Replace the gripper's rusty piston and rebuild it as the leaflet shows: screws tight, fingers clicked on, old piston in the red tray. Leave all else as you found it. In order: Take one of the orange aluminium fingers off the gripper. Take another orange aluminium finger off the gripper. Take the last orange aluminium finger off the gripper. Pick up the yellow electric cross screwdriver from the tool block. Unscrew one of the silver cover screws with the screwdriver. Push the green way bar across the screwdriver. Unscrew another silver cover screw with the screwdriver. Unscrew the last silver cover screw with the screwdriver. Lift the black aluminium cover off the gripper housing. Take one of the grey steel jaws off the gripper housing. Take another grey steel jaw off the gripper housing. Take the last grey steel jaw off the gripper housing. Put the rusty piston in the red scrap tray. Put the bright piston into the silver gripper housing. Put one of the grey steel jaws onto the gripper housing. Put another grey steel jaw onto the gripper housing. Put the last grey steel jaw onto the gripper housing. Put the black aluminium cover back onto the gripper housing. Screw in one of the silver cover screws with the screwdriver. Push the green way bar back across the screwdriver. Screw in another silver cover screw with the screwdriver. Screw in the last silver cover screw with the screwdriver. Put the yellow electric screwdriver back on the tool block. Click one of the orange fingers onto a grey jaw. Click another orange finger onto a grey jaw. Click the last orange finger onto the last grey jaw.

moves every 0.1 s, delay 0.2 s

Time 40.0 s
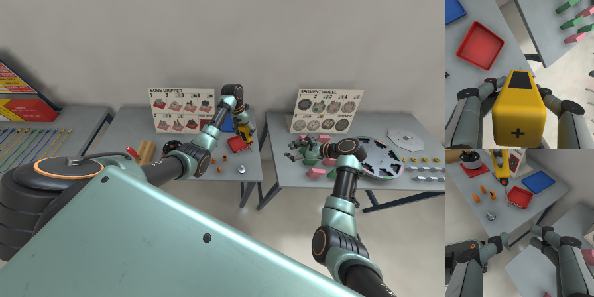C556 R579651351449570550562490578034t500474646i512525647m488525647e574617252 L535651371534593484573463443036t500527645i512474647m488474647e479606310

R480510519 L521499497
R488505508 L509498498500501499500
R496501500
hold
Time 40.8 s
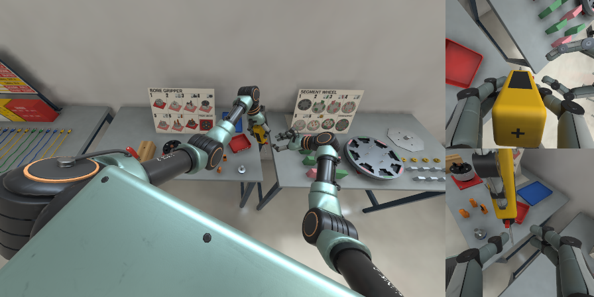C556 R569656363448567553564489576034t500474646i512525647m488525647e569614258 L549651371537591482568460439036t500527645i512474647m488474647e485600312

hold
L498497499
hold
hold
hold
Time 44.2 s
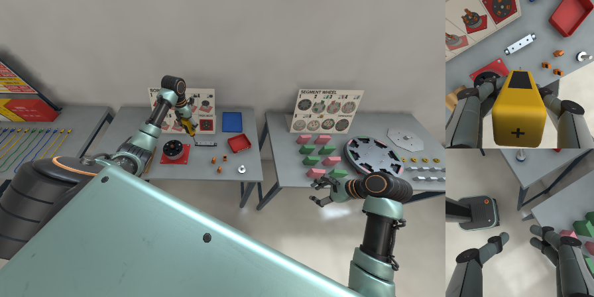C556 R597653292479595521551492586034t500474646i512525647m488525647e585626209 L451646381505600499584495446036t500527645i512474647m488474646e420609310

R516500448492497492500 L463496501502499504500
R517500448492498492500 L476497500502499503500
R517500450492498492500 L489503500
R516500454493498493500 L498509499
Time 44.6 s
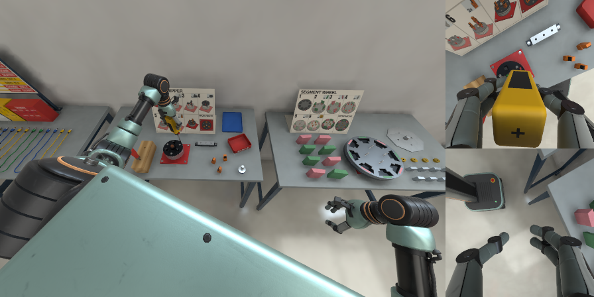C556 R604653269491599509546496588034t500474646i512525647m488525647e599615188 L434645383499600501585501448036t500527645i512474647m488474646e409603308

R512500466495498495500 L501507499
R507499479496498497500 L500501499
R502499489
R500499496
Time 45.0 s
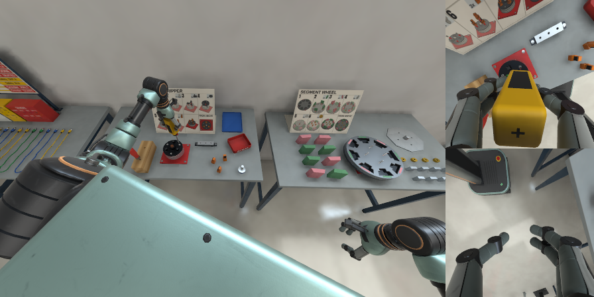C556 R609653255500600500543500590034t500474646i512525647m488525647e611596175 L433648383499600501585502448036t500527645i512474647m488474646e409604308

hold
hold
hold
hold
L501498498
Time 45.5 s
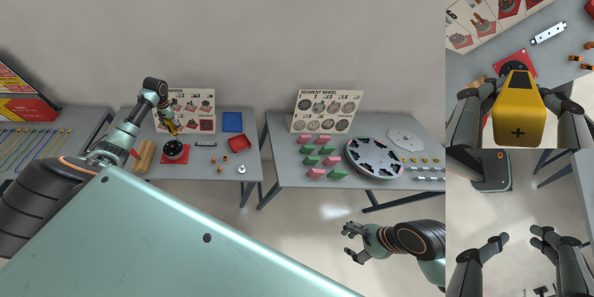C556 R609653254500600500543500590034t500474646i512525647m488525647e613595174 L433648383499600501585502448036t500527645i512474647m488474646e409604308

R501499498
hold
hold
hold
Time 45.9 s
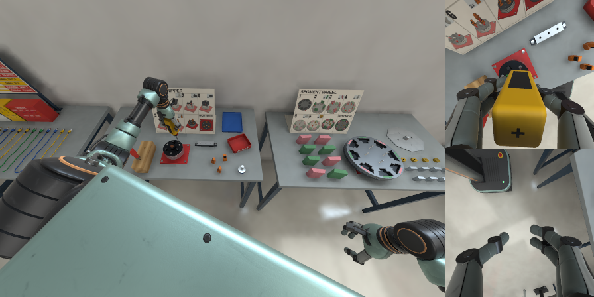C556 R609653254500600500543500590034t500474646i512525647m488525647e613594174 L434648383499600501585502448036t500527645i512474647m488474646e409604308

L500499498
L500502498
L499505499
L499508499t500475491m500521492
L500509499
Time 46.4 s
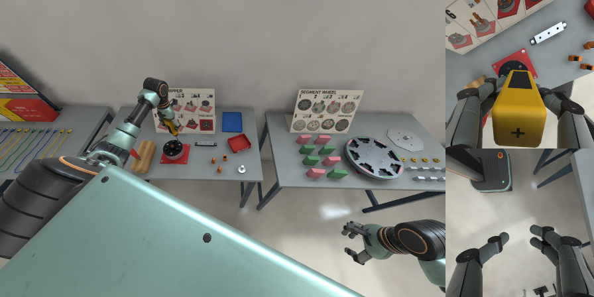C556 R609653254500600500543500590034t500474646i512525647m488525647e613594174 L433650383499600501585502448036t500527645i512474647m488474646e409604307

L500509498
hold
L498508499
R498499502
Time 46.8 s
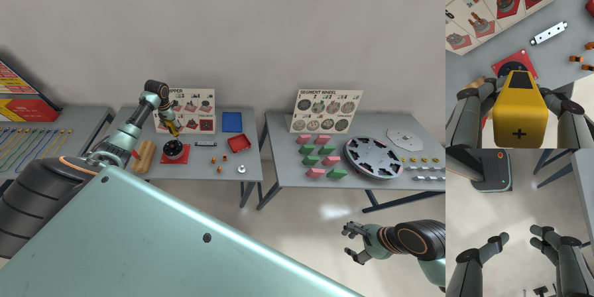C556 R609653254500600500543500590034t500474646i512525647m488525647e612595176 L433651384499600502585502448036t500527645i512474646m488474646e409605309

hold
Lt500474490m500519495
hold
hold
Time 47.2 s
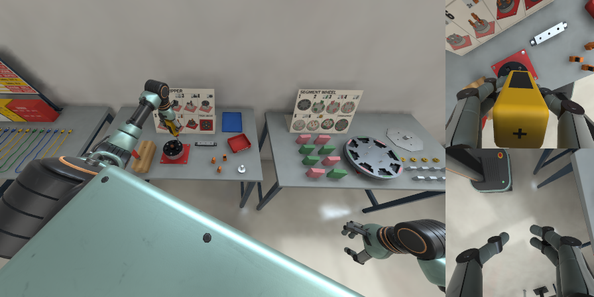C556 R609653254500600500543500590034t500474646i512525647m488525647e612595175 L434651384499600502585502448036t500527645i512474646m488474645e410605308

hold
hold
hold
hold
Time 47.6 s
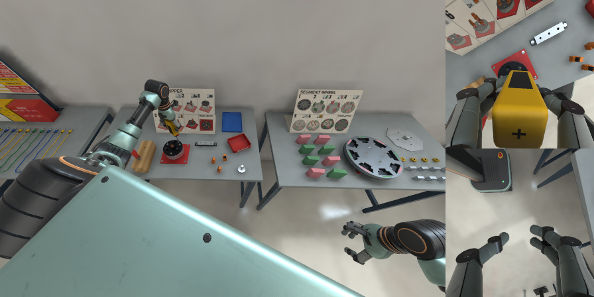C556 R609653254500600500543500590034t500474646i512525647m488525647e612595176 L433650384499600503585503448036t500526645i512474646m488474646e409605309

L498508499
hold
hold
hold
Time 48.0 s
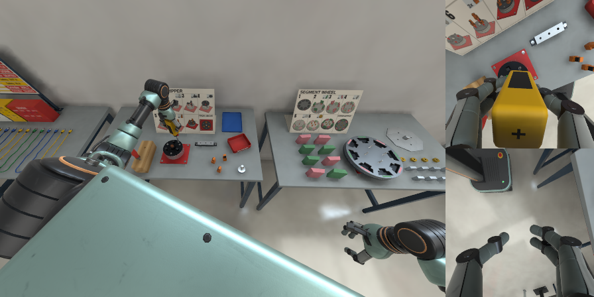C556 R609653254500600500543500590034t500474646i512525647m488525647e612595176 L434650384499600503585503448036t500526645i512474646m488473646e410605309

hold
L497508498
hold
hold
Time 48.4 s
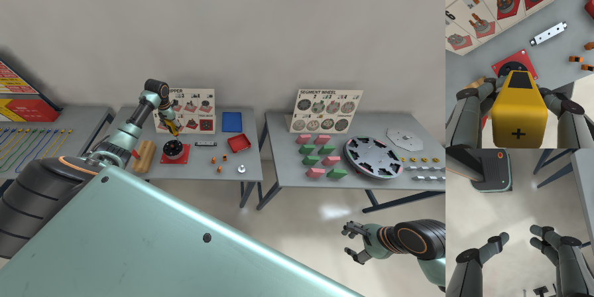C556 R609653254500600500543500590034t500474646i512525647m488525647e612595176 L434650384499600503585503448036t500526645i512474646m488473646e409605309

hold
hold
hold
hold
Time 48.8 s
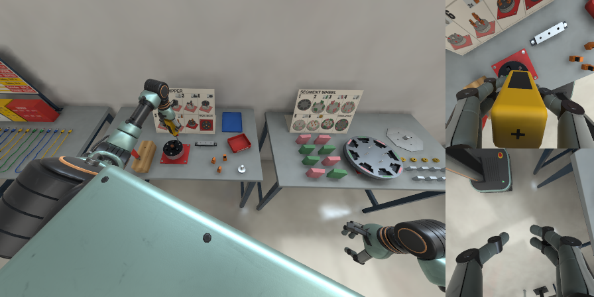C556 R609653254500600500543500590034t500474646i512525647m488525647e612595175 L433650384499600502585502448036t500526645i512474646m488473646e409605308

hold
hold
hold
hold
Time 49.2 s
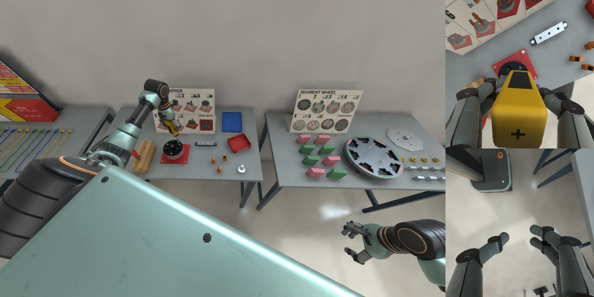C556 R609653254500600500543500590034t500474646i512525647m488525647e612595175 L433650384499600502585502448036t500526645i512474646m488473646e409605309

hold
hold
hold
hold
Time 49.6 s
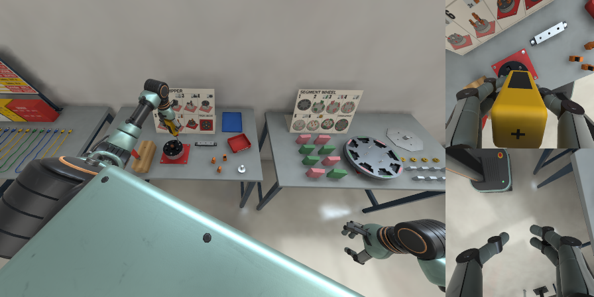C556 R609653254500600500543500590034t500474646i512525647m488525647e612595175 L433650384499600502585502448036t500526645i512474646m488473646e409605309

hold
hold
hold
hold
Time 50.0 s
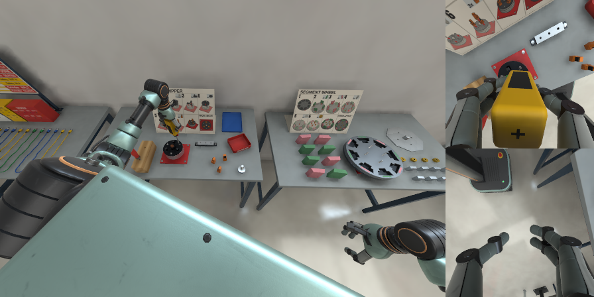C556 R609653254500600500543500590034t500474646i512525647m488525647e612595175 L433650384499600502585502448036t500526645i512474646m488473646e409605309

hold
hold
hold
hold
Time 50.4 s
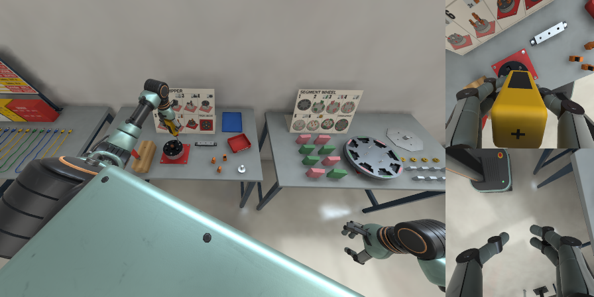C556 R609653254500600500543500590034t500474646i512525647m488525647e612595175 L433650384499600502585502448036t500526645i512474646m488473646e409605309

hold
hold
hold
hold
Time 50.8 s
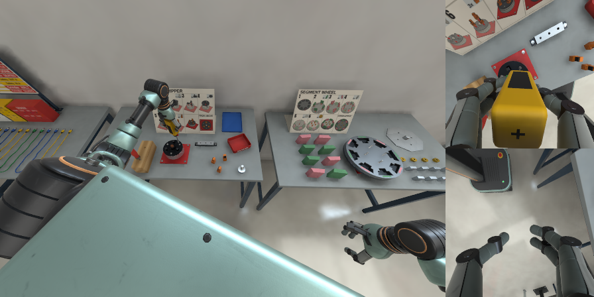C556 R609653254500600500543500590034t500474646i512525647m488525647e612595175 L433650384499600502585502448036t500526645i512474646m488473646e409605309

hold
hold
L498500499
L498491499
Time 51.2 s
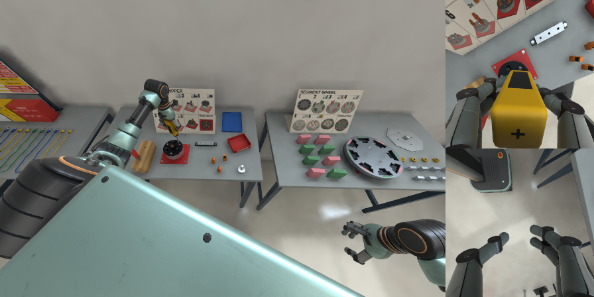C556 R609653254500600500543500590034t500474646i512525647m488525647e612595175 L433650384499600502585502448036t500526645i512474646m488473646e409605309

L499484500
L499479497
L495484490
L490490481
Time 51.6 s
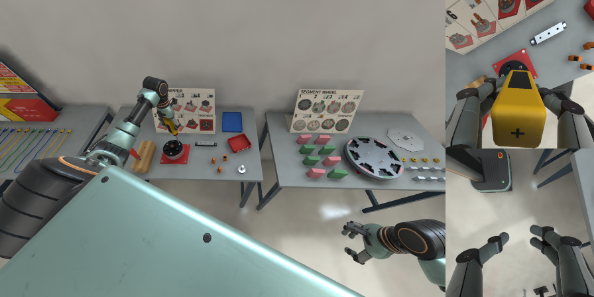C556 R610653254500600500543501590034t500474646i512525647m488525647e613594174 L434646383499600501585502448036t500526645i512473646m488473646e408602308

L482496471
L477499465
L479502469
L486504478
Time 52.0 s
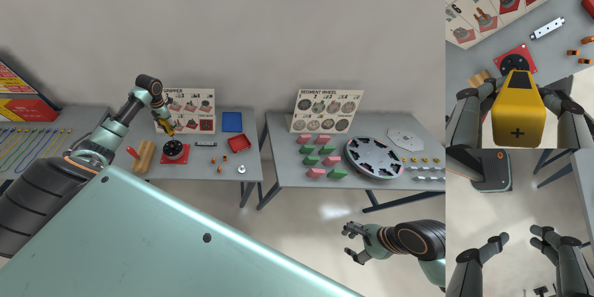C556 R609653254500600500543500590034t500474646i512525647m488525647e613594174 L428643374498600502585502448036t500526645i512473646m488473646e391592301

L495508489499500499500
L500511496
L501508499
hold
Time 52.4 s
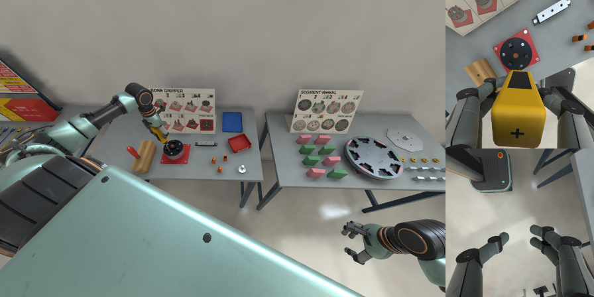C556 R610653254500600500543500590034t500474646i512525647m488525647e613595175 L423647367499600501585501448036t500526645i512473646m488473646e385584298

hold
hold
hold
hold
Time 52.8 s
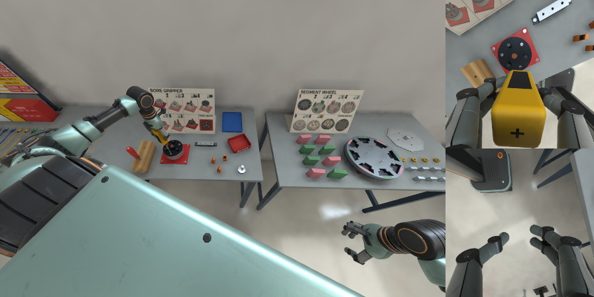C556 R609653254500600500543500590034t500474646i512525647m488525647e613594174 L423648367499600501585501448036t500526645i512473646m488473646e384584297

L501499499
L502502499
L501506499
L500509499
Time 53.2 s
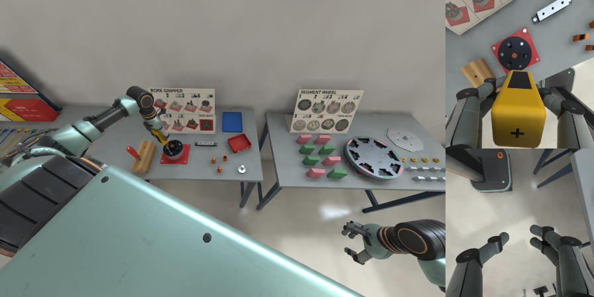C556 R609653254500600500543500590034t500474646i512525647m488525647e613594174 L423649367499600501585501448036t500526645i512473646m488473646e385585297

L500509498
L500509498
L499508498
hold
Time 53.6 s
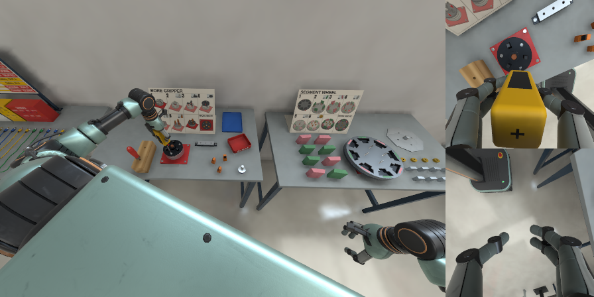C556 R609653254500600500543500590034t500474646i512525647m488525647e612595175 L423651368499600502585502448036t500526645i512473646m488473646e386589297

hold
L497507499
hold
hold
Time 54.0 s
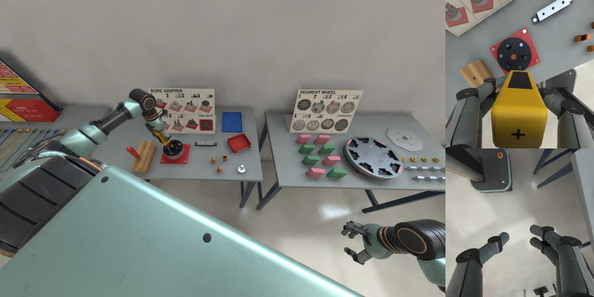C556 R609653254500600500543500590034t500474646i512525647m488525647e612595175 L423651368499600502585502448036t500526645i512473646m488473646e386588297

hold
hold
hold
L498508499
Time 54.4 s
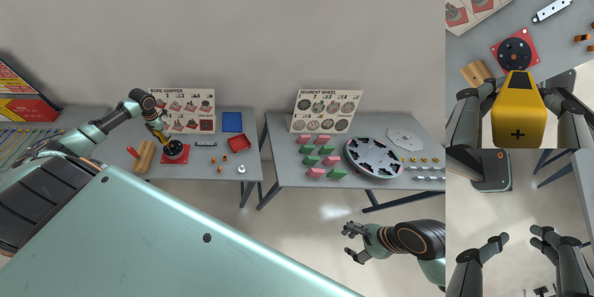C556 R609653254500600500543500590034t500474646i512525647m488525647e612595176 L423651368499600502585502448036t500526645i512473646m488473646e386588298

hold
L498508498
L498508498
hold
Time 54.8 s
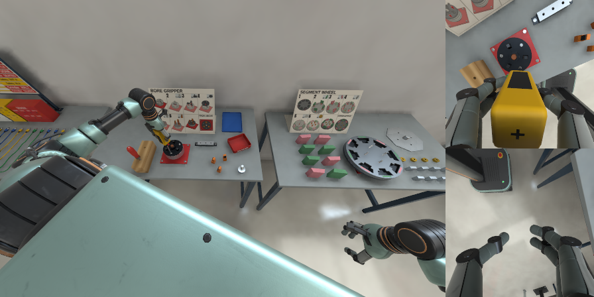C556 R609653254500600500543500590034t500474646i512525647m488525647e612595176 L423650368499600502585502448036t500526645i512473646m488473646e386588298

hold
hold
hold
L498508499
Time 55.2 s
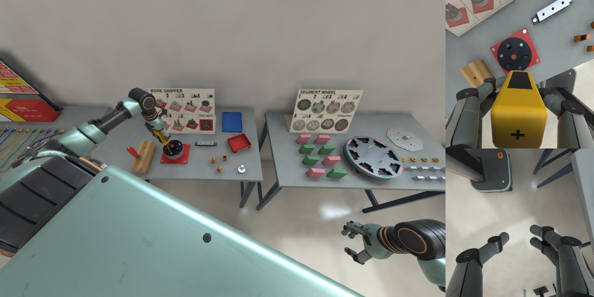C556 R609653254500600500543500590034t500474646i512525647m488525647e612595176 L423650368499600502585502448036t500526645i512473646m488473646e386588298

hold
hold
hold
hold
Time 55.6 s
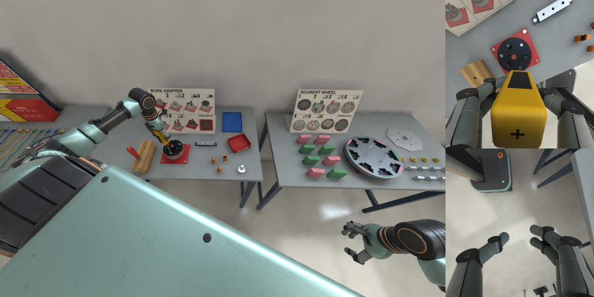C556 R609653254500600500543500590034t500474646i512525647m488525647e612595175 L423650368499600502585502448036t500526645i512473646m488473646e386588298

hold
hold
hold
hold
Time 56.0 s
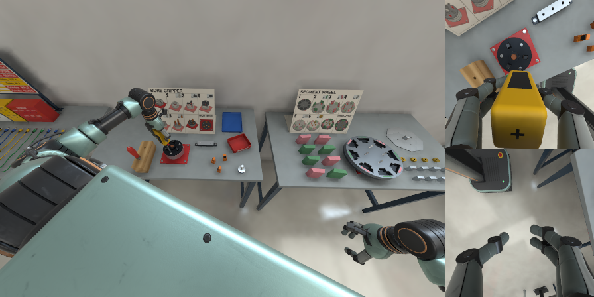C556 R609653254500600500543500590034t500474646i512525647m488525647e612595175 L423650368499600502585502448036t500526645i512473646m488473646e386588298

hold
hold
L498499498
L498490498
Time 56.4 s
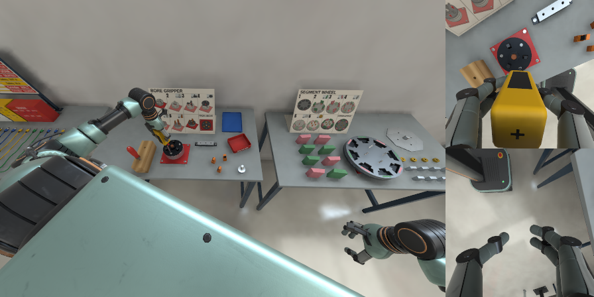C556 R609653254500600500543500590034t500474646i512525647m488525647e612595175 L423650368499600502585502448036t500526645i512473646m488473646e386588298

L499483499
L499479500
L496484505
L492490514
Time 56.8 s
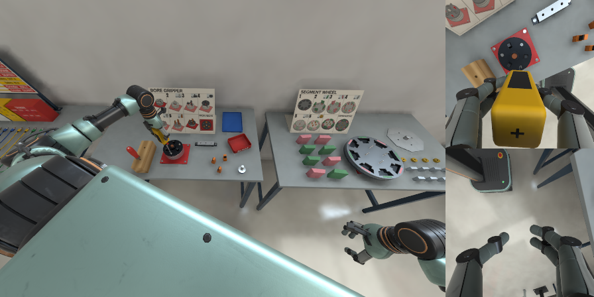C556 R610653254500600500543500590034t500474646i512525647m488525647e613594174 L424646367499600501585501448036t500526645i512473646m488473646e384581297

L485496526501500500500
L480500534
L482503530
L489505519500500500500
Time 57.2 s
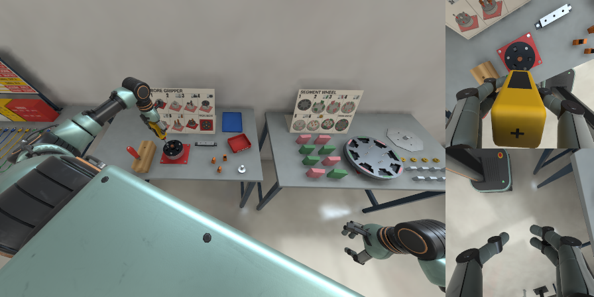C556 R609653254500600500543500590034t500474646i512525647m488525647e613594175 L418643376499600502585501448036t500526645i512473646m488473646e390588303

L494508508
L499510499
L500506497
hold
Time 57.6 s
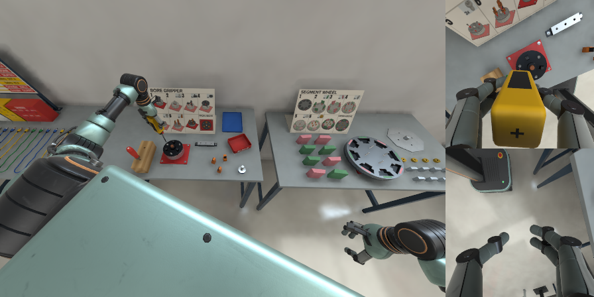C556 R609653254500600500543500590034t500474646i512525647m488525647e613594174 L414647383500600501585501448036t500526645i512473646m488473646e396593305

hold
hold
hold
hold
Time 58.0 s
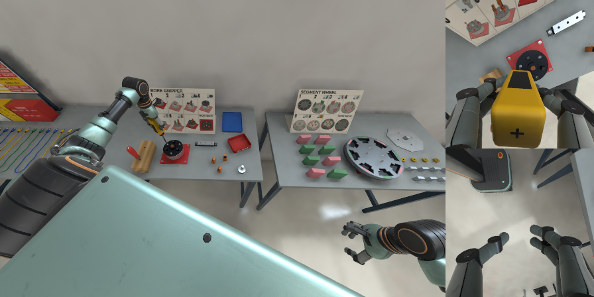C556 R609653254500600500543500590034t500474646i512525647m488525647e613594174 L414648383499600501585501448036t500526645i512473646m488473646e396594305

L500499498
L500502499
L501506499
L501510499
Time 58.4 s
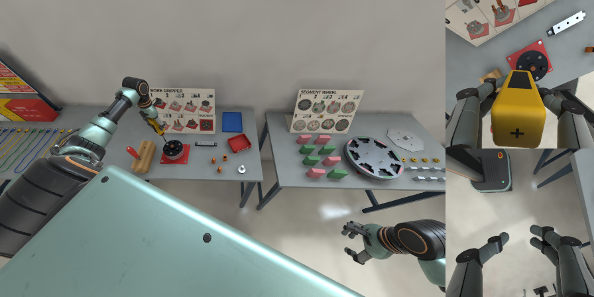C556 R609653254500600500543500590034t500474646i512525647m488525647e613594174 L414649383499600501585501448036t500526645i512473646m488473646e396594305

L500510499
L500510498
hold
L499508499
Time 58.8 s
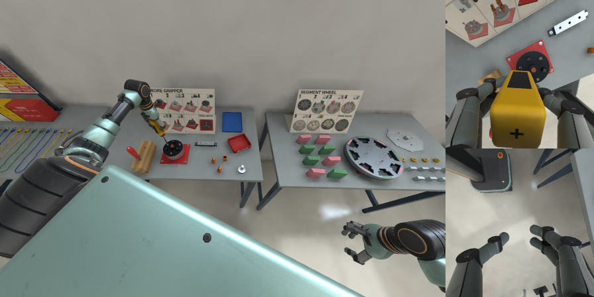C556 R609653254500600500543500590034t500474646i512525647m488525647e612595175 L414651385499600502585502448036t500526645i512473646m488473646e397596306

L498508499
hold
L498509498
hold
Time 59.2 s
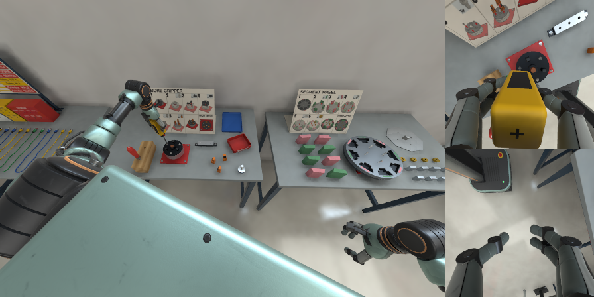C556 R609653254500600500543500590034t500474646i512525647m488525647e612595175 L414651385499600503585502448036t500526645i512473646m488473646e397596306

hold
hold
hold
hold
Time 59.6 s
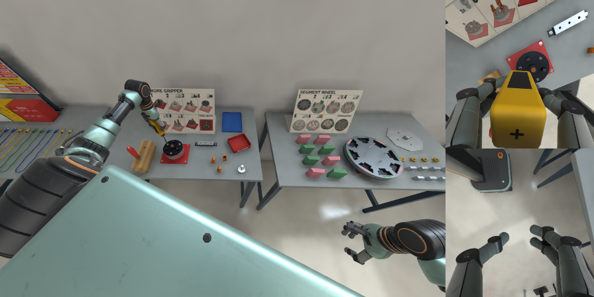C556 R609653254500600500543500590034t500474646i512525647m488525647e612595176 L414651385499600503585502448036t500526645i512473646m488473646e397596307

L499509498
hold
L498509499
hold
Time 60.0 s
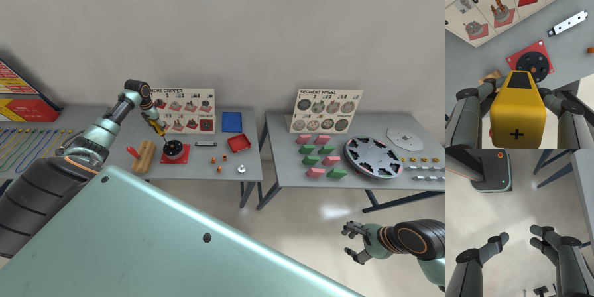C556 R609653254500600500543500590034t500474646i512525647m488525647e612595176 L414650385499600503585502448036t500526645i512473646m488473646e397595306

hold
L499509498
hold
hold
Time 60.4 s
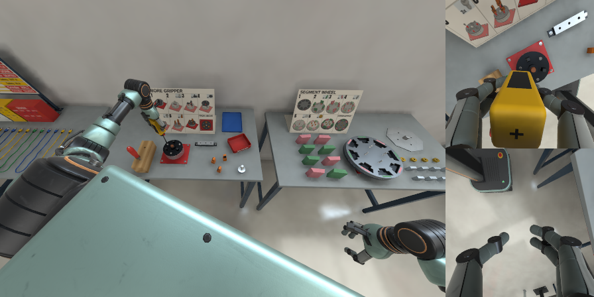C556 R609653254500600500543500590034t500474646i512525647m488525647e612595176 L414650385499600503585502448036t500526645i512473646m488473646e397595307

L498509498
hold
hold
hold
